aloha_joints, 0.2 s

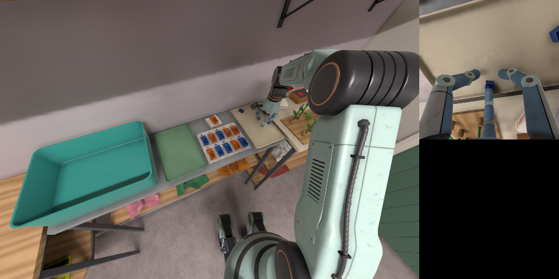R joints 11 32 83 2 55 10, 536 -111 30, 0 0 -100, 93 -38 0, 38, tips 0 -27 146, 24 14 147, -23 13 147. Torso joints 174. Camera 50 206 592, 56 -3 -83, -6 -100 0
[0.198, 0.555, 1.446, 0.043, 0.955, 0.169, 0.27, 0.000, -0.027, 0.146, 0.024, 0.014, 0.147, -0.023, 0.013, 0.147, 0.174]

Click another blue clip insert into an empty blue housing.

[0.187, 0.557, 1.445, 0.041, 0.954, 0.190, 0.27, 0.000, -0.027, 0.147, 0.024, 0.014, 0.146, -0.024, 0.013, 0.147, 0.174]
